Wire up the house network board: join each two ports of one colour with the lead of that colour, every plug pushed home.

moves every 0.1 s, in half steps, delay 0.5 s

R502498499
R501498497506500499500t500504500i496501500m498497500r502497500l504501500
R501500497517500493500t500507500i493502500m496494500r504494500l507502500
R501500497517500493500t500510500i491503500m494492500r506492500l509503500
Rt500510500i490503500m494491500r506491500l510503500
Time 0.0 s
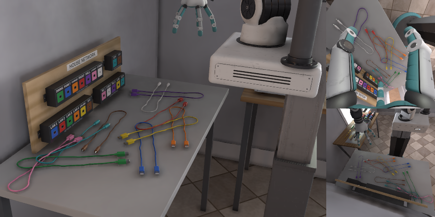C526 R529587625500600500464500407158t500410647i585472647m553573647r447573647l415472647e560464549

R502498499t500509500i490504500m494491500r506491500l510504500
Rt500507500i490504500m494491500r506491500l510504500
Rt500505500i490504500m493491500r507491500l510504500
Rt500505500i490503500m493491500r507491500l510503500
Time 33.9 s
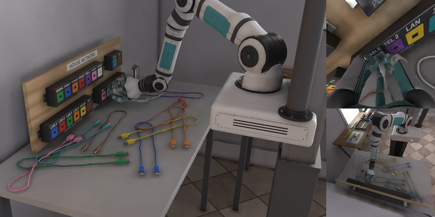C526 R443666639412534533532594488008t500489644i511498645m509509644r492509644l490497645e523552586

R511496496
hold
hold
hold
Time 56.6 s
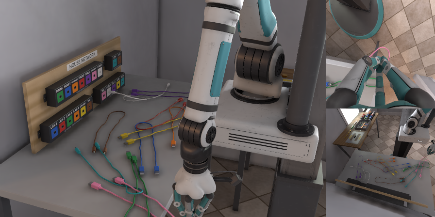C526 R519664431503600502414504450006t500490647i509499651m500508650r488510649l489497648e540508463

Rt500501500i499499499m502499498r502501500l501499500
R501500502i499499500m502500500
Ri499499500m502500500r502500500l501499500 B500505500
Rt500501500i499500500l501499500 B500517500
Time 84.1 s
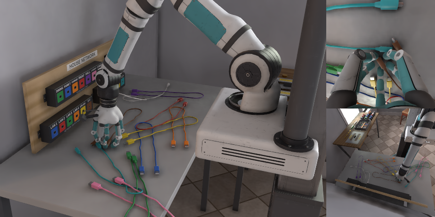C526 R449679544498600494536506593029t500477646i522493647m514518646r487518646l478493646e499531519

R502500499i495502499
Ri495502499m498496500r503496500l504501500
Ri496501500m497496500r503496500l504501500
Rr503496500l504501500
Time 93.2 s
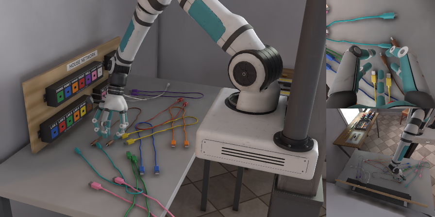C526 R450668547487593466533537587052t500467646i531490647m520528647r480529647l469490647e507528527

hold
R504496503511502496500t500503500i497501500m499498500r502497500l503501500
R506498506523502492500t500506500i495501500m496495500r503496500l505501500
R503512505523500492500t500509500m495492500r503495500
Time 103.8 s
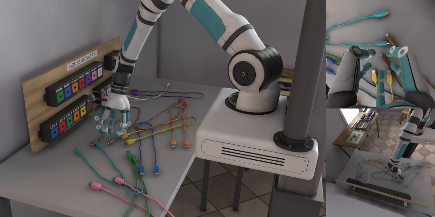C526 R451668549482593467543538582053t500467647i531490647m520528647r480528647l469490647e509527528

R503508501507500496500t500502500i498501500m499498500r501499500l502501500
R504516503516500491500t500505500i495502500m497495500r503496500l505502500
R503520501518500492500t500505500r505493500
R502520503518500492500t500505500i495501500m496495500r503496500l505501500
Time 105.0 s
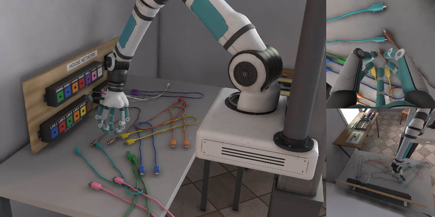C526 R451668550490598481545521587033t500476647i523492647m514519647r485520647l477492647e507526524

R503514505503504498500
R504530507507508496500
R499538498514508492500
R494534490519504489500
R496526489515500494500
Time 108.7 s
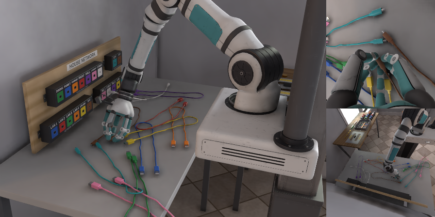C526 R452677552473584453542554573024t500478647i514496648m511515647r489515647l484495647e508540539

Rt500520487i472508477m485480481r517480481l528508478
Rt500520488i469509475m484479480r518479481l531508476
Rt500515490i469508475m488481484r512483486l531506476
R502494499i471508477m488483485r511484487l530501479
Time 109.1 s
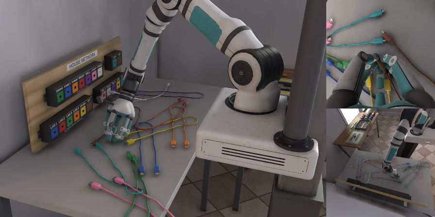C526 R452677552471581449541559570017t500481648i511497649m509512647r489512647l486496649e508542541

R502486499503500498500l530500479
R501478497505500497500t500515491m487482484r512482485
R501470497507500496500
R501470497507500496500
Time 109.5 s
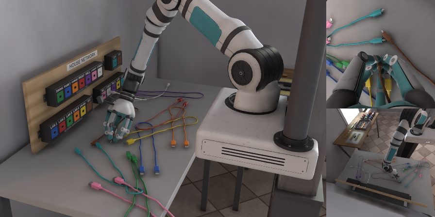C526 R452678552471581449541559570006t500486645i510498647m505507643r495508643l488500646e509542542

R501474497505500497500
R502484499503500498500
hold
hold
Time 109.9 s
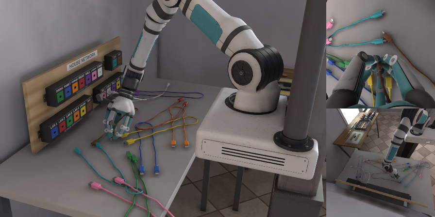C526 R452674552472583452542556572006t500485645i510497647m505507643r495507643l488499646e509538539

R502498499i471510477l531501478
hold
hold
R501462502498502501500t500518488i468511473m486481482r514482482l533502474
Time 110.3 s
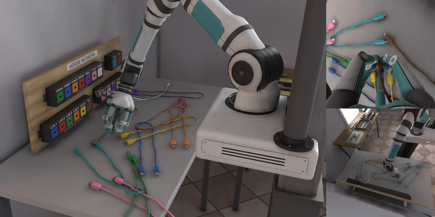C526 R452670552473585454543553573006t500485645i510497647m505506643r494507643l488498646e510535537

R502428508495508503500t500519487i467511471m485480480r515480481l535502473
R504434528485530510500i466511470r515480480l535502472
R504460548477552520500
R505482559473562526500
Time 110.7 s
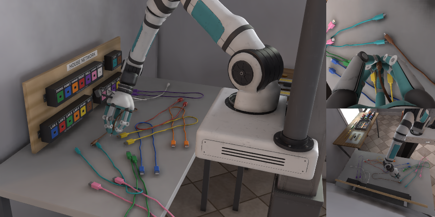C526 R452670552473585454543553573006t500484645i510497647m505506643r494507642l488498647e510534537

R505496559475564530500
R504502557480564534500
R503502555484564537500
R503502555488564536500
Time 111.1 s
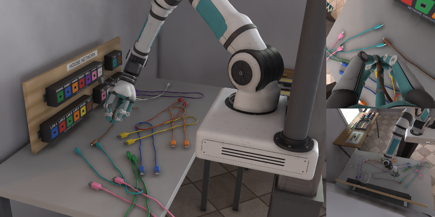C526 R452658558457578454552563557005t500484645i510497647m505506642r494506642l488498646e517529538

R501502555493564536500
R498506554498564538500
R492510552503562537500
R469524551505550529500i466512470l536502472
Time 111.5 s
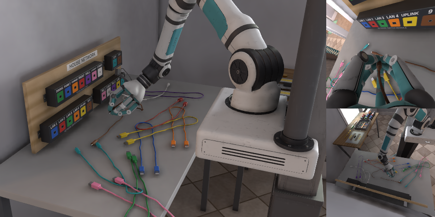C526 R451657572422556472553583519005t500484645i510497647m505506642r494506642l488497646e525533546

R442540548504538520500
R431542536502522512500
R436532524
R452516513
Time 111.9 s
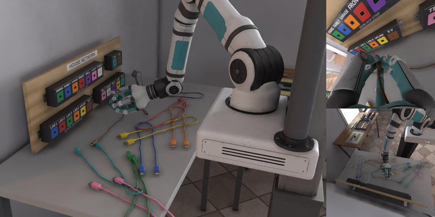C526 R450658585406531512531595496005t500484645i510497647m505506642r494506642l488497646e524541551

R469508506
R485504502
hold
hold
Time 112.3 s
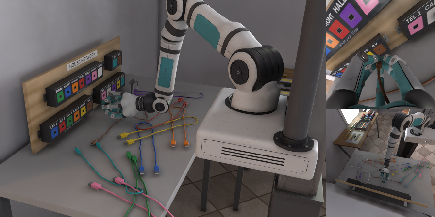C526 R437666595407521529520598493005t500484645i510498647m505506642r494506642l488497647e513555552

hold
hold
hold
hold
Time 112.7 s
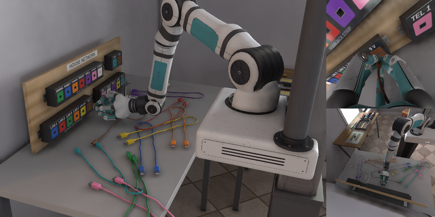C526 R433667596407522529520598493005t500484645i510498647m505506642r494506642l488497647e511557551

hold
R501496497
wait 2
Rt500519489i466512469l536502471
R500498500t500521486i462513463m483478476r517478477l539503466
R490500503502496503500t500525483i459514457m481474471r520475472l542505460
R480500504503492505500t500526482m481474470r520475471l543505459
R481500504
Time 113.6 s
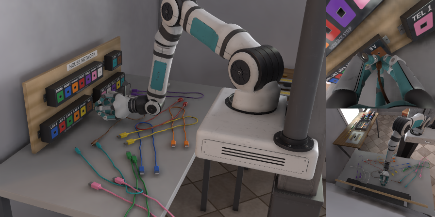C526 R433667596407522529520598493005t500484645i510498647m505506642r494506642l488497647e511557551

R488498502
R492496502
R495498503
R495500503499500503500
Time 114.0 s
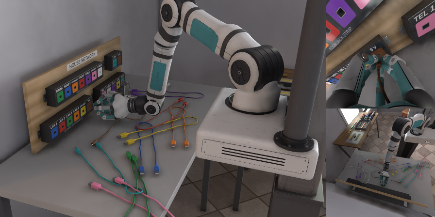C526 R430667596406519527519598494005t500484645i510498647m505505642r494506642l488497646e510559551

R494500501500500504500
R491500500503500505500
R488502500504498507500
R489502501503498505500
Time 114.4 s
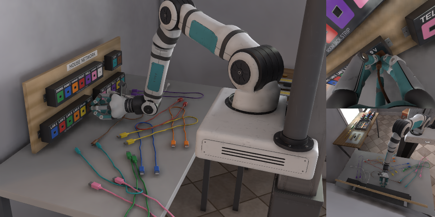C526 R428667597405519526518598495005t500484645i510498647m505505642r494506642l488497646e509560551

R488502502502500503500
hold
R487500501
hold
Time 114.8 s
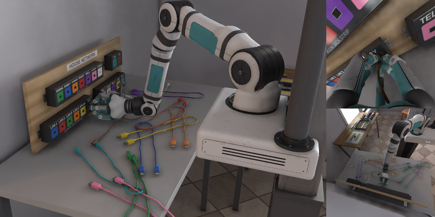C526 R427667598405515526514599496005t500484645i510497647m505505642r494506642l488496646e509563552

hold
R496498500t500515491i473509479m488484485r512485485l527505480
R502498499t500501499i497501499m499498499r501498499l503501499
R503496498499500494500t500499500i501500500m501500500r499500500l500499500
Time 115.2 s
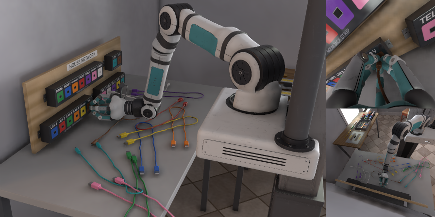C526 R427667598404513526512599496005t500484645i510497647m505505642r494506642l488496646e509565552

R506496494495504487500m501500500
R510494492495504482500t500500499i500500499m500500499r500500499l500500499
R511492491495504482500t500500499m500500499r500500499l500500499
R512494493496506484500t500496500i502500499m502503500r498503500l497499499
R512494493496506484500t500493500i506498499m505507502r496507502l493498499
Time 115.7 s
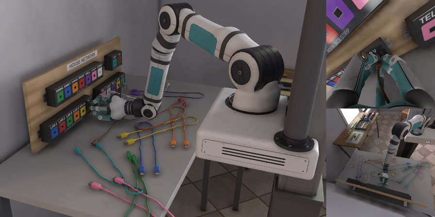C526 R427667598405514526514599496008t500482646i512497648m505507643r493507643l486496647e509563552

R511496491496504484500t500493501i508497499m505509503r496508503
R510494492496504484500t500497501m505508503r496508503
Rt500501501
Rm502503501
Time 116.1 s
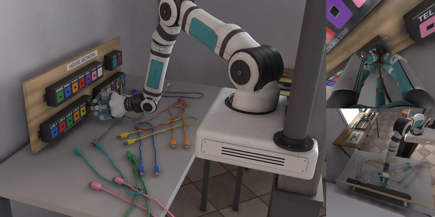C526 R429667597408527529526596491011t500481645i514496648m507508643r492508643l485495647e509555549

Rt500502500r499502501
hold
Rt500502500i498500500m500500501r500500501l501500500
Rt500505500i495501500m498497500r503497500l504501500
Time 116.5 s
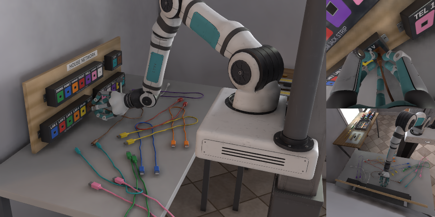C526 R431667596412537531535593488028t500475647i521493646m512516646r488516646l479493646e510549547

Rt500505500m498497500
Rt500505500i495502500m497496500r503496500l504501500
R502498499t500505500i495502500m497496500r503496500l504501500
Rt500505500i495502500r503496500l504501500
Rt500505500i495502500m497496500r503496500l504502500
Rt500505500i495502500m497496500r503496500l505502500
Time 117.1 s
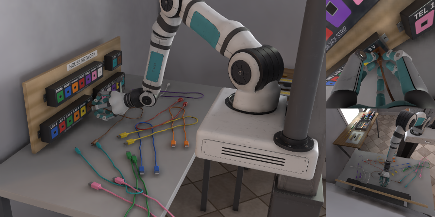C526 R431667596412537531535593488025t500480647i519494647m512517646r488517647l480494646e510549547

R502498499t500505500i495502500m497496500r502497500l505502500
Rt500500499i494502499r500500499l505501500
Rt500508495i489503493m493491494r507490493l510503494
Rt500522485i471509476m482475477r519473476l528509477
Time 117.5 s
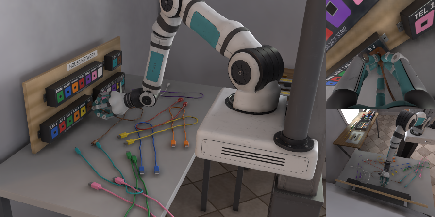C526 R431667596412537531535593488014t500486647i514495647m509513647r491512647l485495647e510549547

Rt500533473i459513455m475465456r527463457l541513456
Rt500535470i456514449m473463451r527462451l543514451
Rm474464452l542514452
Ri457513451m474465453
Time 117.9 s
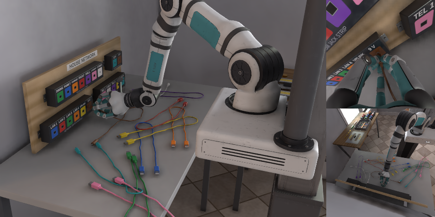C526 R431667596412537531535593488011t500487647i511497648m508511648r492512648l488496648e510549547

R501498497499500498500t500533471
R499498498
R496496500
R494496501
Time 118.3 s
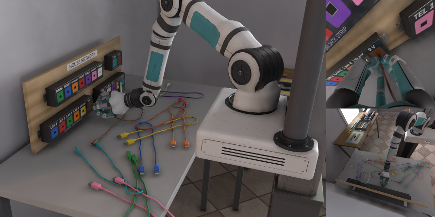C526 R431667596412537531535593488005t500491645i509498646m507508645r493510646l490496646e510549547

R490494503
R484494504
R476492506
R469490510
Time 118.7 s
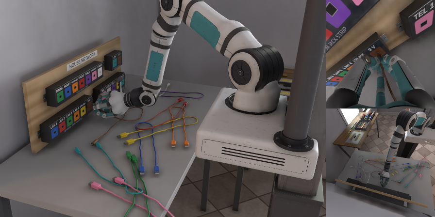C526 R431667596413538531536593487005t500491645i509498646m507508645r493510646l490497646e510548546

R462488514
R464490513
R467490511
hold
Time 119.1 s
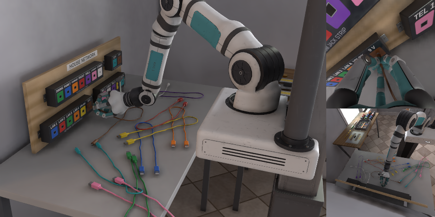C526 R431667596413539531536592487005t500491645i509498646m506508645r493510646l490497645e509548546

hold
hold
hold
hold
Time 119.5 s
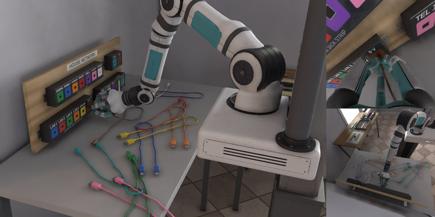C526 R430666596414540531537592486005t500492645i509498646m507508645r493510646l490497645e509548546

R476494506t500529475i460511457m476467459r525465458l538512459
R484494504t500513489i477506480m486481481r515479480l522507481
R494496501t500493499i502498497m501502498r500500497l498499497
R500498500t500486502i512495501m507510502r493509501l488496502
R503496498t500485503i514495501m508511503r492510502l487496502
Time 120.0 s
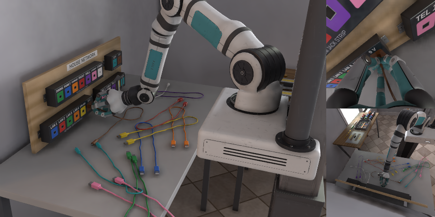C526 R430666596414540531538592486005t500492645i509498646m507509645r493510646l490497645e509548546

R509494495i514495502m507511503r492511503l487497503
R515492494t500496501i506498501m503505501r496505501l495499501
R521488493499500498500t500501500i501500501m500501500r500501500l499500500
R529474491493500483500i498501500m499499500r501498500
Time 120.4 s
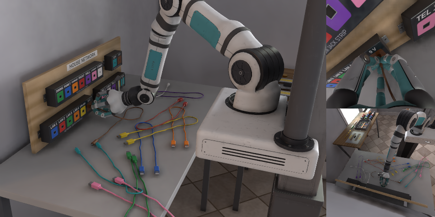C526 R429666596413539531536592487012t500486644i512496645m508511644r492511644l487495644e509548546

R536456487488500466500l501500500
R555446479484500454500l501500500
R570448470482496451500i499500500
R568470467488484458500
